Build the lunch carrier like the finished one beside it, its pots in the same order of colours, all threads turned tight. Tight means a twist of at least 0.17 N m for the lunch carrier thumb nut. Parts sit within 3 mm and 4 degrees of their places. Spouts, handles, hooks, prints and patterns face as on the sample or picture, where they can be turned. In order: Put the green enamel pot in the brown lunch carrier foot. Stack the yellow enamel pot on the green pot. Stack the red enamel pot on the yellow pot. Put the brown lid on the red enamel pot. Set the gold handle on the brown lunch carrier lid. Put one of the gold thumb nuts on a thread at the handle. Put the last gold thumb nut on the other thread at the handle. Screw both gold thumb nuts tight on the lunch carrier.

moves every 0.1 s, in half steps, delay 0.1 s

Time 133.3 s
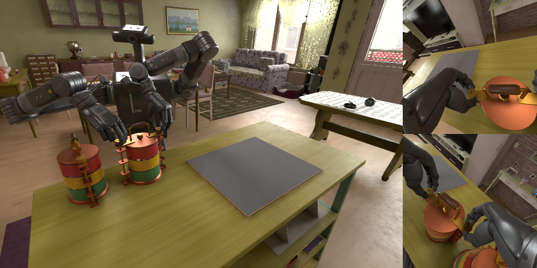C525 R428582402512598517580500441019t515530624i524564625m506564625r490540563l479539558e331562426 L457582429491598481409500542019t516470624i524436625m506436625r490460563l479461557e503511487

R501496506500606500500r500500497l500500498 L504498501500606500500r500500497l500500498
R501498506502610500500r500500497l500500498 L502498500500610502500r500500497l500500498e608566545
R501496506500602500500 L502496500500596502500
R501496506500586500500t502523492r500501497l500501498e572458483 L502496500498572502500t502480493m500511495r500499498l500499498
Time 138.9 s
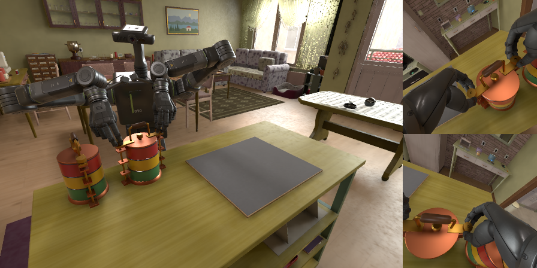C525 R428582403520598505524500403018t515530624i524564625m506564625r490540560l479539554e333555426 L457582429481598492457499590018t515469624i524436625m506436625r490459559l479460554e521519493

R501496504498580500500 L502496498498584500500
R500496502500550500500t504523492i498489497r500501499l500501499 L500496500498554502500
L500496500r500499499l500499498
hold
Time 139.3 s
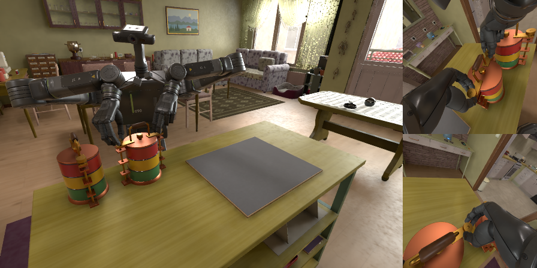C525 R428582403520598495476500403018t514530624i524563625m506563625r491540558l479540552e346548423 L457582429479598501506501600019t515470624i524436625m506436625r490459557l478459552e534531498

Rm499489496r499501499l500501499 L500496502
R500498502500500500500 Lr499499499
hold
Rr500501499
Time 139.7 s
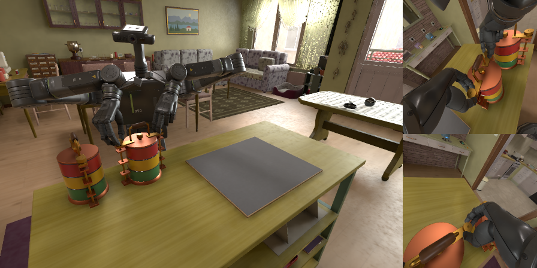C525 R428582403520598494476499403018t515530624i524564625m506563625r490541557l478541551e347548423 L457582429479598501506500600019t515470624i524436625m506436625r490457556l478458551e535531498

Rt503519494i498491497m500491497
Rt503516495i498492497m500493497r500502499
hold
L497494504
Rt502516495
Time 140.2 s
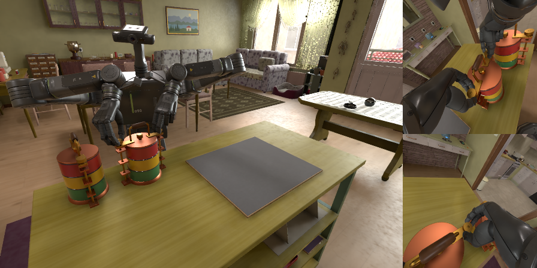C525 R428582403520598495476500403019t515530624i524564625m506563625r490543556l478541551e347548423 L457582429479598501506500600019t515470624i524437625m506436625r489457556l478458551e535531498

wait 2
R500496502500498500500t501511497i499495498m500495498 L500496502500498500500t500485495i499509497m500508497
R500496502500494500500t500503500i500499500m500499500 L500496502500494500500t500496499i500502499m500502499
R500496500500488500500t500499500i500501500m500501500 L502496502500488500500t500501500i500499500m500499500e491484502
R500498500500476500500t500499500i500501500m500501500 L501496504500476500500t500501500i500498500m500498500
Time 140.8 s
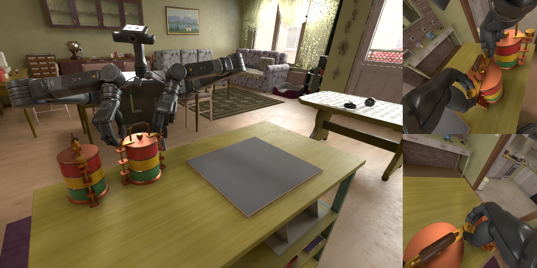C525 R428582403520598495477500403020t515529624i524565625m506564625r490543556l478541551e346548423 L457582429479598501504500600020t515471624i524436625m506436625r489457556l478458551e534531498

R500498500500448500500t500499500i500502500m500502500 L499496506500446500500t500501500i499498500m500498500
R500498500500422500500t500498500i500503500m500503500e432528518 L499498506502416498500t500502500i499498500m500498500
R498498498500404500500t500495500i500505500m500506500r500499502l500499502 L497498506502400498500t500506500i499495500m500494500r500501502l500501501
R498498498500398498500r500497503l500499504 L495498503500396498500i500494500m500496500r501503503l501502505e396436456
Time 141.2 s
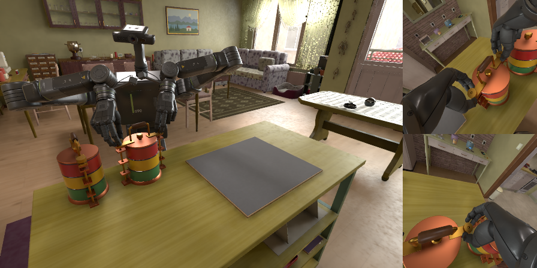C525 R428582403520598503511500401025t515527624i524567625m505566626r490543556l478541551e338551425 L457581429480598494469500595025t515472625i524433626m506433626r489457556l478458551e527523496

R500498498500396498500m501503500r500499505l500499503 L495498503500394500500i500496500r500502506l500501504
R502498498500396498500r500499503l501499505 L497498504500394500500i500499500r500501504l501502504e386460454
R504500499500394500500 L499500504500394500500i500501500l501501504
R506496499498394498500r500499505l501499504 L498498502500396498500r500500502l501501504
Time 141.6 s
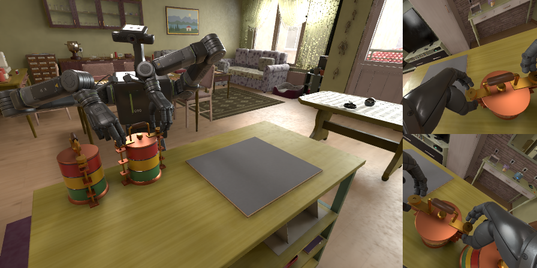C525 R428582402513598516574501433033t515523624i524571625m506571625r490541560l478540555e330559427 L457581429489598482413499549035t514478625i523428626m506428626r490460561l478460555e506512487

R506496501498400498500l500500502 L498500502500402500500r500500502
R504498501498414500500r500500504 L498500502500414500500r500500502
R504498503498434500500 L499498504500436500500r500500502l500500501
R503498505500464500500 L499498504500466500500r500500502
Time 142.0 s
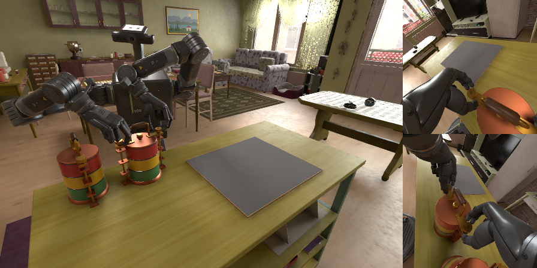C525 R428582402501598521600500496033t515522624i524571625m506571625r490540565l478539559e340564422 L457581429504598479402500483034t514478625i523429626m506428626r490460564l479461559e489512479

L501498504500490500500r500500502
hold
hold
hold
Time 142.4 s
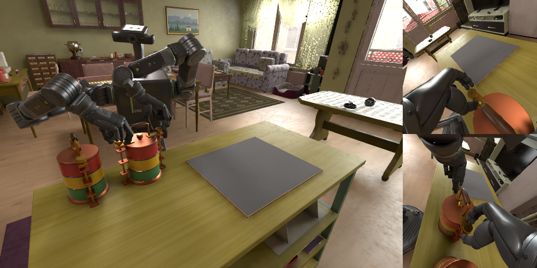C525 R428582402498598521599500512033t515522624i524571625m506571625r490540566l478539559e344564421 L456581429507598480405500468034t514478625i523429626m506428626r490460566l478461560e486513477

hold
L502498500
L502500500
hold
hold
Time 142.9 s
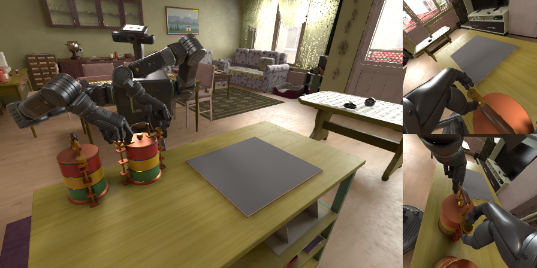C525 R428582402498598521599500512033t515522624i524571625m506571625r490540566l478539559e344564421 L457581429507598480405500468034t514478625i523429626m506428626r490460566l478461560e487514477

hold
R502496502500502500500t500505500i500496500m500495500 L502498502500502500500t501495500i500505500m500505500
R500496502500506500500t500510500i500491500 L502498502500506500500t501489500i500506500m500511500
R500496502498512500500t500505500i500493500m500495500 L502498502500514500500t500495500i500506500m500506500e502492509
R500498502498524500500t500505500i500495500m500495500e476492508 L501496504500524500500t500495500i500506500m500503500e502480521
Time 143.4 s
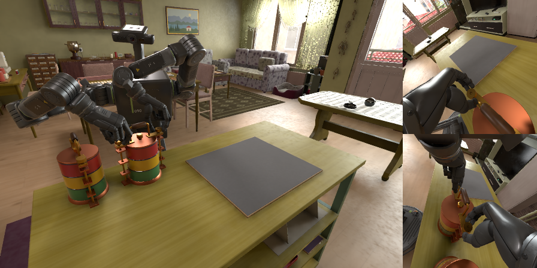C525 R428581402498598521600500509023t515528625i524566626m506567625r490540566l478539559e343564421 L457582429506598480404500471023t515472625i523434626m506434626r490460566l478461560e487514477

R499498504500556502500t500500499i499499500m500497500 L503498505500554502500t500495498i500502499m500504498
R495498505500586500500t501510497i499495498m500496498r500500499 L504498503500586502500t501486496i499506498m500508497r500500498l501499498
R497498506500602500500t502519494i498491497m499492496r500500497l501500497 L506498503500602500500t501483494i499507497m499510496r500500497
R497498506500604500500t503524492i498487496m499489495 L506496503498604500500t501480493i499509497m499512495r500500497l501500497
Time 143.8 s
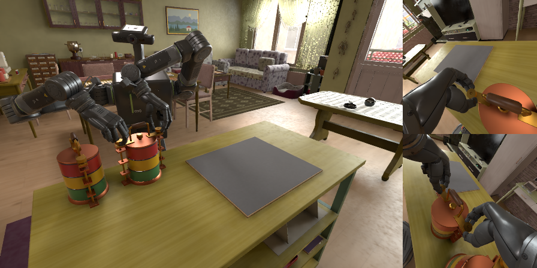C525 R428582402507598519594500465021t514530624i524565625m506565626r490540565l478539559e335562424 L457582429496598480401500515020t516471624i524436625m506435626r490460565l479461558e493510483

R499498506500604500500i498487496r500500497e483464513 L506496503500602500500t501478492i499510497m499512495r500500497l501500497
R499498506500604500500i498486496r500500497l500500498 L506496501500602500500t501477492m500512495r500500497
R501498506500606500500l500500498 L504496501500606502500t501478492r500500497l500500498e612554543
R501498506500610500500r500500497l500501498 L504496499500610502500r500500497l500500498
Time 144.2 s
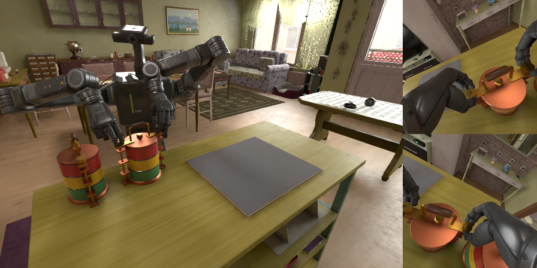C525 R427582402518598510546501411018t514531624i524565625m506564625r490540561l479540556e330556427 L457582429484598488437500578019t516469624i524436625m506436625r490460561l479461555e514515490

R501496506498602500500 L504496499498596502500e585564536
R501496504498586500500i498487496r500501497l500501498 L502496498498572502500i498511496m500513495r500499497l500499498
R501496504500558500500 L502496498500544502500
R500496502 L502496500500518502500
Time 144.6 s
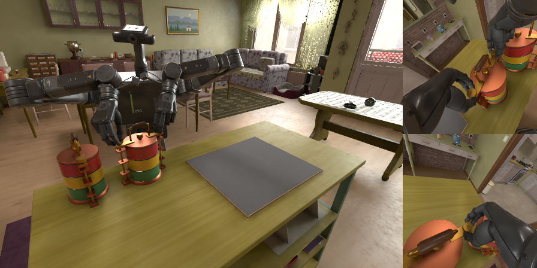C525 R428582403521598495482499402018t514530624i524564625m506563625r490541558l478541553e343548424 L457582429480598498493500600019t516469624i524436625m506436625r490460558l479460553e531527497

R498496502502508500500t505523492r499501498l500501498 Lr500499499l500499499
Rt505520493i498489496m500492497
Rt504523492i497487496r500501499
R500498500500498500500t502517495i498491497m500494498 Lt500487496i499506498m500508497
